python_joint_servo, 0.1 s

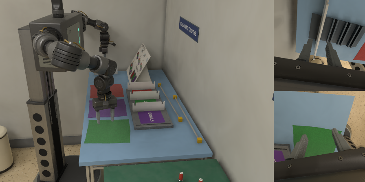R joints 103 56 -125 126 -66 -8 36, 391 -370 973, -1 0 -100, -86 -51 1, 60. L joints 92 115 -112 100 -71 -4 -92, 141 691 940, -1 0 -100, 23 -97 0, 33. Torso joints 838. Base. Camera 680 -1509 1662, -11 91 -41, 99 12 1
right.servo_j([1.794, 0.980, -2.184, 2.201, -1.155, -0.139, 0.620])
right.gripper.move(0.060)
left.servo_j([1.602, 2.002, -1.956, 1.747, -1.232, -0.074, -1.598])
left.gripper.move(0.033)
torso.move(0.838)
base.move(0.000, 0.000, 0.000)

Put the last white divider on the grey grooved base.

right.servo_j([1.795, 0.978, -2.183, 2.200, -1.155, -0.137, 0.621])
left.servo_j([1.614, 1.978, -2.034, 1.717, -1.165, -0.078, -1.605])
